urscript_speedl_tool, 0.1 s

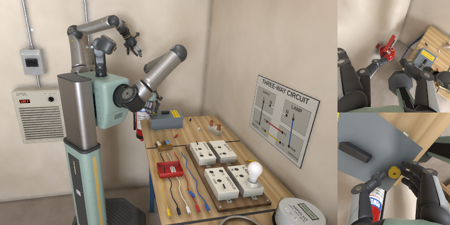R -95 616 1511, 2 100 -1, -67 0 -74, 35, tips 0 -27 145, 23 25 147, 0 26 146, -23 25 147. L -216 263 1741, 42 84 36, 66 -1 -75, 27, tips 0 24 145, 23 -102 130, 0 -21 146, -23 -102 130. Base. Camera 721, 1 38 93, 100 -2 0

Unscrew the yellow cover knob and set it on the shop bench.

speedl(in_tool([0.000, 0.000, 0.000, 0.00, -0.01, 2.21]), a=5) # right
rq_move(183) # right
set_thumb([0.000, 0.000, 0.000]) # right
set_index([0.000, 0.000, 0.000]) # right
set_middle([0.000, 0.000, 0.000]) # right
set_ring([0.000, 0.000, 0.000]) # right
speedl(in_tool([0.000, 0.000, 0.000, 0.00, 0.00, 0.00]), a=5) # left
rq_move(199) # left
set_thumb([0.000, 0.000, 0.000]) # left
set_index([0.000, 0.000, 0.000]) # left
set_middle([0.000, 0.000, 0.000]) # left
set_ring([0.000, 0.000, 0.000]) # left
set_base([0.000, 0.000, 0.00])
